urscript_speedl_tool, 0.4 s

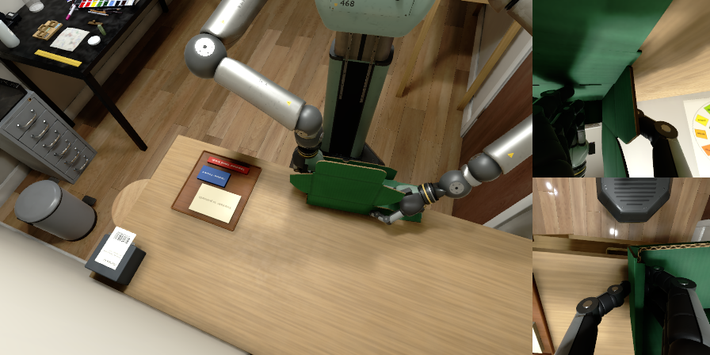R 49 909 497, -1 100 1, 98 1 -21, 4, tips 0 6 141, 23 28 146, 0 28 146, -23 28 146. L 240 911 355, -84 54 -10, 2 -15 -99, 47, tips 0 3 138, 23 -71 140, 0 -62 147, -23 -62 147. Base. Camera 1774, -8 88 47, 100 9 0

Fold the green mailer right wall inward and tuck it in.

speedl(in_tool([-0.006, -0.004, 0.015, 0.02, -0.02, 0.00]), a=5) # right
rq_move(255) # right
set_thumb([0.000, 0.000, 0.000]) # right
set_index([0.000, 0.000, 0.000]) # right
set_middle([0.000, 0.000, 0.000]) # right
set_ring([0.000, 0.000, 0.000]) # right
speedl(in_tool([0.000, 0.000, 0.000, 0.00, 0.00, 0.00]), a=5) # left
rq_move(163) # left
set_thumb([0.000, 0.000, 0.000]) # left
set_index([0.000, 0.000, 0.000]) # left
set_middle([0.000, 0.000, 0.000]) # left
set_ring([0.000, 0.000, 0.000]) # left
set_base([0.000, 0.000, 0.000])
